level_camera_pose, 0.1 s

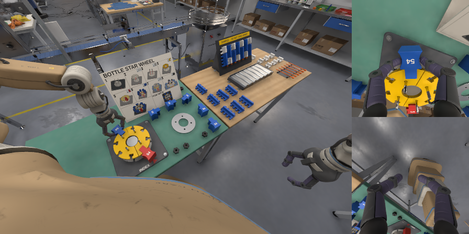R 416 469 87, 0 100 0, -15 0 -99, 34, tips 0 -25 146, 0 25 146. L -305 540 301, 0 100 -1, 57 0 82, 40, tips 0 29 146, 0 -28 146. Base. Head 17 54. Camera 621, 0 81 58, 100 0 0
R604617272500600500485500401034t500500500i500500500 L424635325500600499557500582040t500500500i500500500 B500500500 E500500

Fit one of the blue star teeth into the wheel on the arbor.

R604617272500600500485500401033 L424635325500600499557500582049t500504500i500495500
